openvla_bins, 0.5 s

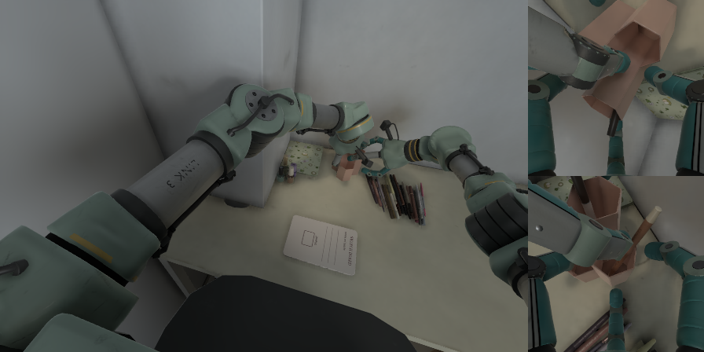R 314 -58 771, -56 7 83, 83 -4 56, 72, tips 0 -44 147, 38 22 146, -38 22 146. L 256 -89 765, 24 15 96, -44 90 -3, 71, tips 0 43 146, 38 -22 147, -38 -22 147. Head 17 46. Camera 580, 0 -69 -72

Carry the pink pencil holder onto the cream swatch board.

127 128 127 128 128 128 95 128 134 128 122 124 128 134 125 128 128 128 128 128 128 128 92 128 121 128 122 132 127 134 132 127 128 128
